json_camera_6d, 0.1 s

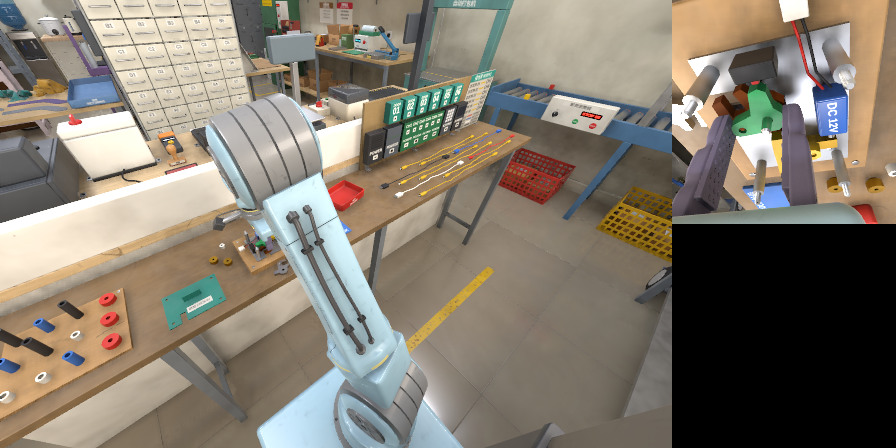R -203 36 695, 1 74 68, -60 -53 59, 35. Base. Camera 541, 0 -74 -67
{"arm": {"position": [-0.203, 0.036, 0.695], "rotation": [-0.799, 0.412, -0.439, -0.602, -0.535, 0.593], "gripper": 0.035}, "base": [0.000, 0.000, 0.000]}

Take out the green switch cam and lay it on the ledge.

{"arm": {"position": [-0.203, 0.025, 0.683], "rotation": [-0.798, 0.413, -0.438, -0.602, -0.537, 0.591], "gripper": 0.002}, "base": [0.000, 0.000, 0.001]}
